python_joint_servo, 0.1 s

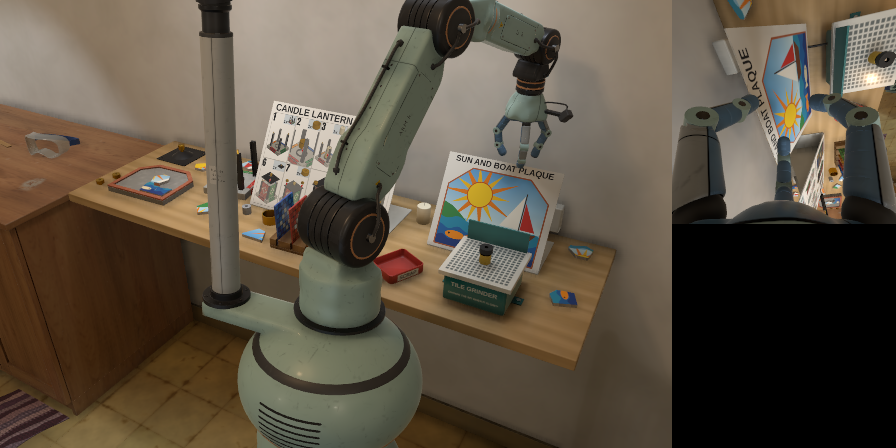R joints 22 26 79 3 68 -157, 510 -203 259, 0 1 -100, -69 72 1, 65, tips 0 -40 147, 35 20 147, -35 20 147. Torso joints 285. Base. Camera -848 -380 848, 78 37 -51, 42 -91 -2
arm.servo_j([0.387, 0.459, 1.378, 0.060, 1.193, -2.740])
arm.gripper.move(0.065)
arm.move_thumb(0.000, -0.040, 0.147)
arm.move_index(0.035, 0.020, 0.147)
arm.move_middle(-0.035, 0.020, 0.147)
torso.move(0.285)
base.move(0.000, 0.000, 0.000)

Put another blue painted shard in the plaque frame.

arm.servo_j([0.466, 0.581, 1.194, 0.066, 1.251, -2.769])
arm.move_middle(-0.035, 0.021, 0.147)
